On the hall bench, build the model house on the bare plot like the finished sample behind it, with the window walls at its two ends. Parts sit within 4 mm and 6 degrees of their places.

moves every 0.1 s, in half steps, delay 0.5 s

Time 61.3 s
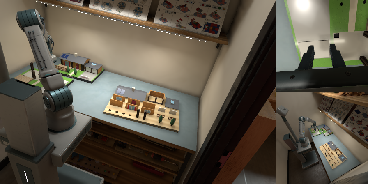C534 R371677546499600500404499526032e386568477

R605502463500498500500
R602502463
R602502463
R602504463e534490485
R604506462
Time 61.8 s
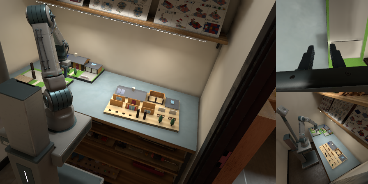C534 R399677536499600499403500525032e401561471

R602506463500498497500
R605504463
R604504462
R602506463
R602506463500498500500
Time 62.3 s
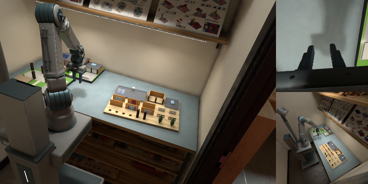C534 R427679526499600500403499524032e412557467

R602506463
R604506462e530508523
R604508462
R601508461499498498500
R603508460
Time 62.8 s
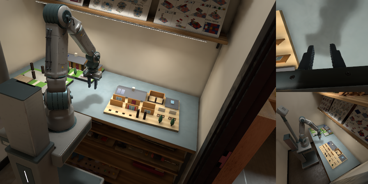C534 R454680516499600500403499523032e422556467

R604506462
R602506463
R601508461500498500500
R601510461e559526528
R602510463
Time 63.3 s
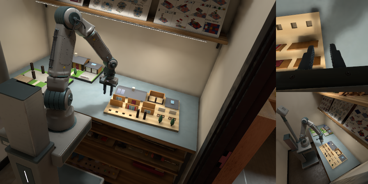C534 R482682505499600500402499522032e432559474

R599510465
R592510466
R577508469500498500500
R560508477
R542508486
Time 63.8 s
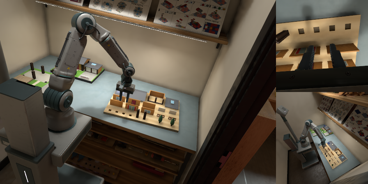C534 R510684495499600500402499521032e448566480

R526508491
R512508496
R503506498
hold
hold
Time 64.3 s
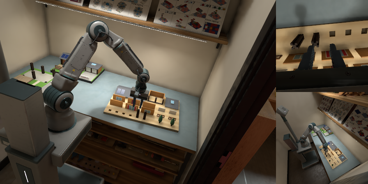C534 R529686488499600500402499520032e462572482

hold
hold
hold
hold
R497500500
hold
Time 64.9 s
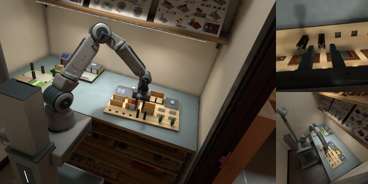C534 R530688487499600500402499520032e464573482

R500500500
hold
R500502500
R499512498
R499526498
R502540499
R502548499499500498500
R499540498e515520516
R497528500e510516513
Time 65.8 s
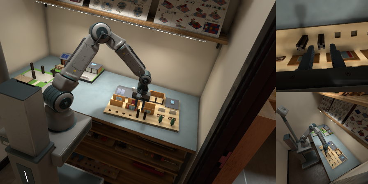C534 R530689487499600500402499520032e464573482

R500514500
R500508500
hold
hold
R502500499500500500467
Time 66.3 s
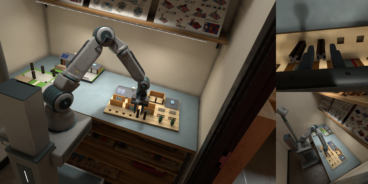C534 R530699487500600500402500520032e469578485

hold
R500500500
hold
hold
hold
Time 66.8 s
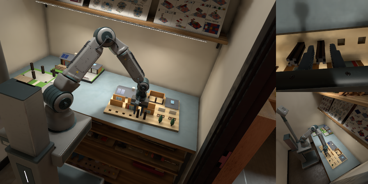C534 R530700487500600500402500520019e469579485

R500490500
R498478501
R494468502
R485466506
R458464517
R431464525
R410466530498502501500
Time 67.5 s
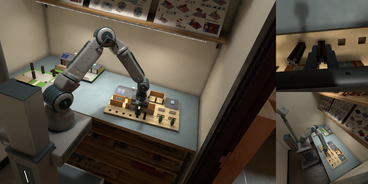C534 R530698487500600500402500520015e468578485

R401472535
R398478537
R398480537e427470483
R397480536
R395482537500502503500
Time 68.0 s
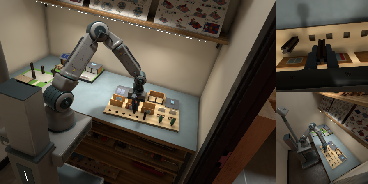C534 R519689491500600500402500520015e455569482

R398484537
R398484537
R396486538
R395486537
R396486538500502503500
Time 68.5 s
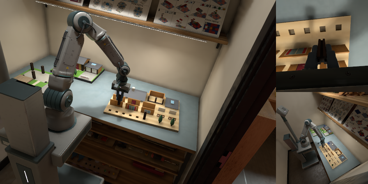C534 R491683501499600499402499521015e436561476

R395488537
R395488537
R395488537501502502500
R396488538
R396490538e464502499
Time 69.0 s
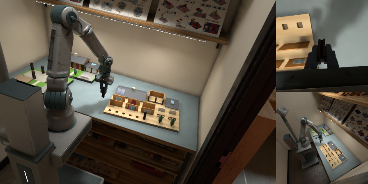C534 R463680511498600499402499522015e424556467

R395490537
R394490535500502503500
R397490536
R398492537
R395492537
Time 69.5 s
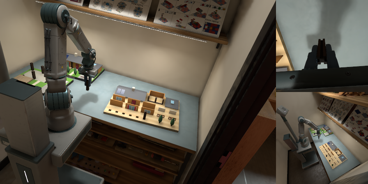C534 R435676521498600499403498523015e416556464

R395492537500500503500
R395494537500502503500
R397494536
R395494537e446524521
R395496537
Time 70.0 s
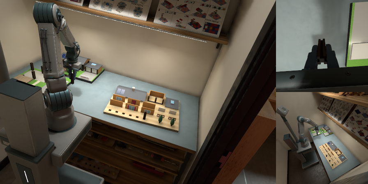C534 R407674531497600498403498524015e406558467

R395498537500500503500
R397498536500502503500
R397500536
R395502537
R395504537
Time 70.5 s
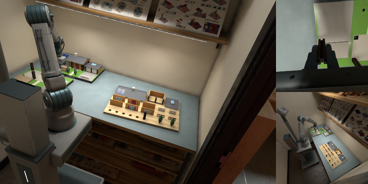C534 R379672541496600498403497525015e392564473

R397506536500502503500
R397510536e444560532
R398514537e444568532
R398520534e448574537
R400526533500500503500e453580541
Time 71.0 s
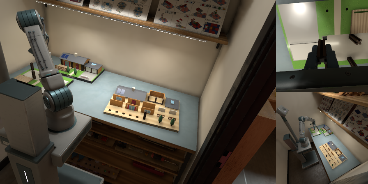C534 R351672551496600497404497526015e379574481

R407536533
R417546530
R441552522
R465552514
R485542506500502503500
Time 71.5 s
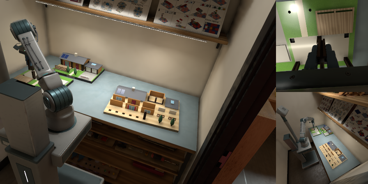C534 R323675560495600497404496527015e364593490

R497530502
R501516502500500500500
R502508499
R500504500
hold
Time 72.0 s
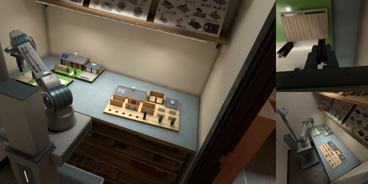C534 R306688566494600497404495527015e358612498

hold
hold
hold
hold
R502498499
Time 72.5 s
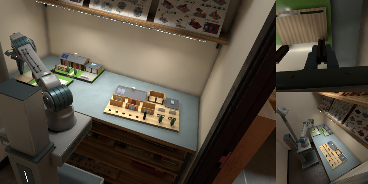C534 R306691567494600496404495528015e358613499

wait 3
R501502502
R504502505
R504502509
R504502509
R504504509
R503506508
R502508506
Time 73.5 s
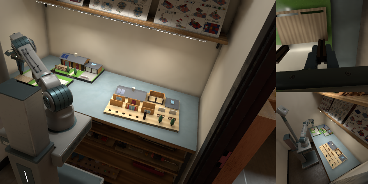C534 R306692567494600496404495528015e358613499

R501510502
R500510500
R500508500
R500506500
R503502500
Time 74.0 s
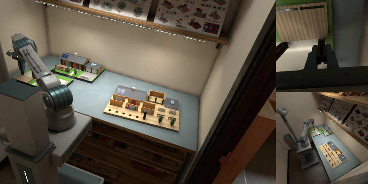C534 R307693569494600496404495528015e358616501

hold
R503500500
hold
R500502500500500497500
R499504498502500493500
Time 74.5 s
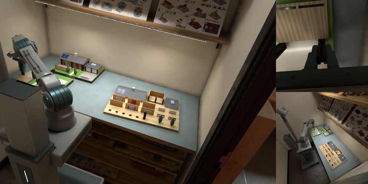C534 R307695569494600496404495528015e358616501

R498506497504500489500
R498506497506500491500
R499508498
R500508500
R500508500
R500506500
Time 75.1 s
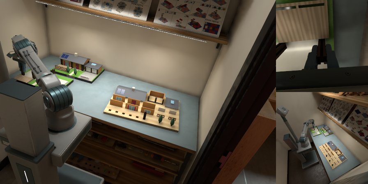C534 R307696569497600497404498528015e357618500

R500504500
R500504500
hold
hold
R500502500500500500517
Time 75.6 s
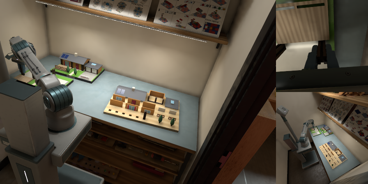C534 R307698569500600499404500528015e356620500

hold
hold
hold
hold
hold
R502486499
